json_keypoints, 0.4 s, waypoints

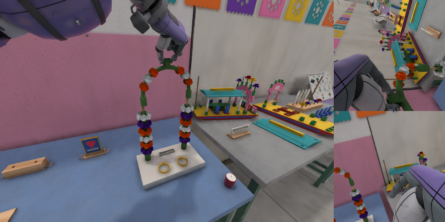R 303 -368 379, 39 68 -62, 92 -34 21, 42, tips 15 8 124, 15 85 125, 7 44 74, -10 40 66. L 624 -55 433, 70 15 -70, -24 97 -4, 6, tips 16 -31 124, 16 -60 125, 7 -45 62, -10 -43 55. Base. Head -6 26. Camera 211 -10 450, 90 -9 -43, -10 -99 0
{"right": {"points": [256.1, -448.9, 454.3, 274.7, -357.2, 373.0, 331.5, -378.3, 385.8], "thumb": [15.0, 7.8, 124.4], "index": [15.1, 85.4, 125.2], "middle": [6.6, 44.0, 73.6], "ring": [-9.7, 39.8, 65.5]}, "left": {"points": [540.3, -72.5, 517.4, 620.7, -42.2, 432.5, 627.1, -67.8, 433.6], "thumb": [16.5, -31.2, 124.1], "index": [16.3, -60.3, 125.3], "middle": [6.8, -44.8, 62.3], "ring": [-10.5, -43.4, 55.4]}, "base": [0.0, 0.0, 0.000], "head": [-0.105, 0.449]}

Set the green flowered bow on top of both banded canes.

{"right": {"points": [256.1, -448.5, 454.5, 275.0, -357.0, 373.2, 331.3, -377.9, 385.9], "thumb": [15.2, 8.1, 124.4], "index": [15.1, 85.6, 125.2], "middle": [6.7, 44.0, 73.7], "ring": [-9.7, 39.8, 65.6]}, "left": {"points": [537.4, -68.4, 498.7, 620.0, -44.2, 414.5, 624.3, -63.7, 415.4], "thumb": [16.7, -40.1, 121.6], "index": [17.3, -52.0, 122.4], "middle": [6.8, -44.9, 62.3], "ring": [-10.4, -43.4, 55.3]}, "base": [0.1, -0.2, 0.000], "head": [-0.104, 0.451]}
